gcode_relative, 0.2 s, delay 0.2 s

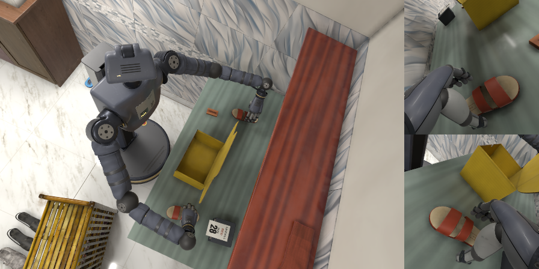R 569 -282 857, 0 0 -100, -39 92 0, 85, tips 15 -3 124, 21 97 126, 4 97 125, -12 97 122, -28 97 106. L 552 456 858, 0 0 -100, -31 95 0, 84, tips 15 3 124, 21 -97 126, 4 -97 125, -12 -97 122, -28 -98 106. Base. Camera 467 -408 2190, -5 39 -92, 82 54 18

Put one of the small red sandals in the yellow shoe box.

T1 G91 G1 X-0.6 Y1.8 Z-13.8
T2 G91 G1 X-1.6 Y-0.6 Z-15.0 A0.0 B0.0 C0.0 S84.6
